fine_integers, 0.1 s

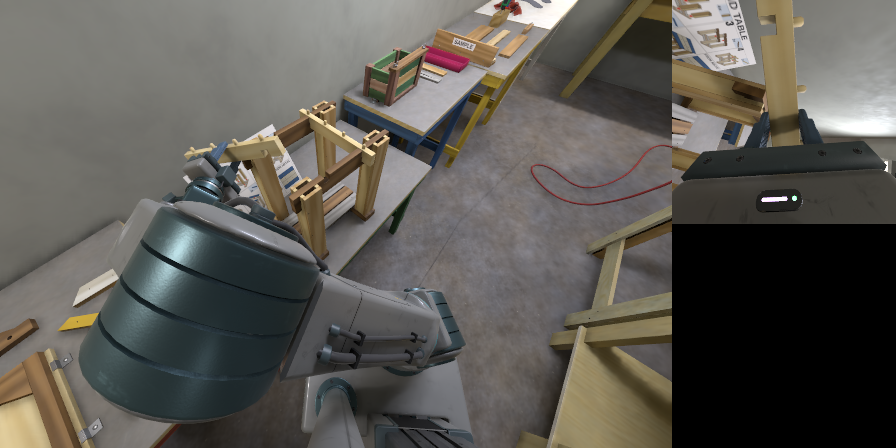R 421 443 436, 99 0 -12, 11 33 94, 39. Base. Camera -8 154 819, 53 3 -85, 5 -100 0
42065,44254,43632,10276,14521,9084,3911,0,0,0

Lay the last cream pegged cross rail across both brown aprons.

44334,40637,45671,11520,12820,9073,2926,0,0,0
